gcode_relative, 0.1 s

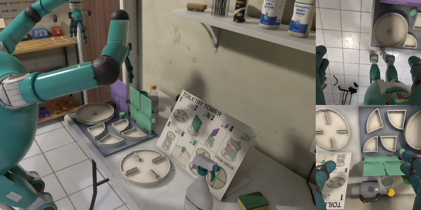R 469 -251 1102, 0 0 -100, 0 100 0, 107, tips 0 -63 146, 12 61 147, -12 61 147. L 473 187 1163, 0 0 -100, 0 -100 0, 126, tips 0 75 145, 12 -74 147, -12 -74 147. Base. Camera -109 -1228 1571, 55 69 -48, 79 -61 2

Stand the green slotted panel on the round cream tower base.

T1 G91 G1 X0.0 Y0.0 Z0.0 A0.0 B0.0 C0.0 S90.8
T1 M100 (thumb) 0.0 1.8 0.4
T1 M100 (index) 0.0 -3.5 0.4
T1 M100 (middle) 0.0 -3.5 0.4
